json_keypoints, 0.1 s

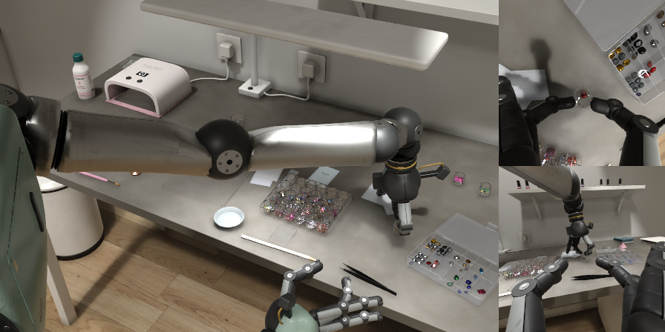R 554 112 91, 81 56 18, 58 -82 -1, 40, tips 0 -30 145, 23 99 133, 0 28 146, -23 99 133. L 768 266 23, 8 -7 -99, -25 -97 4, 19, tips 0 21 129, 23 -100 132, 0 -16 131, -23 -100 132. Camera 283 -529 860, 17 78 -60, 97 -24 -4
{"right": {"points": [457.3, 44.5, 69.4, 536.8, 136.7, 91.0, 571.2, 87.7, 90.3], "thumb": [0.0, -29.6, 144.7], "index": [23.0, 98.6, 132.7], "middle": [0.0, 28.0, 146.4], "ring": [-23.0, 98.7, 132.6]}, "left": {"points": [758.5, 274.4, 141.9, 763.4, 247.6, 23.4, 772.9, 285.4, 21.7], "thumb": [0.0, 20.7, 129.0], "index": [23.0, -99.7, 131.9], "middle": [0.0, -15.9, 130.8], "ring": [-23.0, -99.5, 132.0]}}

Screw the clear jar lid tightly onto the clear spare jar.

{"right": {"points": [457.1, 44.3, 69.6, 536.5, 136.8, 91.2, 571.3, 87.3, 90.5], "thumb": [0.0, -30.3, 144.5], "index": [23.0, 102.1, 129.2], "middle": [0.0, 28.3, 146.3], "ring": [-23.0, 102.1, 129.2]}, "left": {"points": [758.0, 274.4, 146.7, 763.3, 248.8, 28.1, 772.3, 284.5, 26.5], "thumb": [0.0, 19.6, 128.1], "index": [23.0, -101.8, 129.9], "middle": [0.0, -14.8, 130.5], "ring": [-23.0, -100.8, 129.8]}}
